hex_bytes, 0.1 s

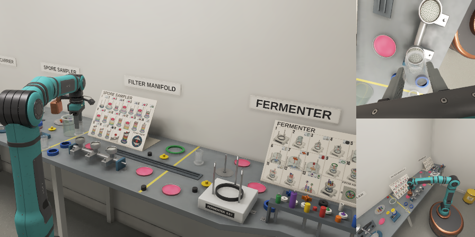R -502 569 1500, 0 100 0, 0 0 -100, 42. Base. Camera 745, 1 33 94, 100 -3 0

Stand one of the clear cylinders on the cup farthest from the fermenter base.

800800800800800800A72800800800
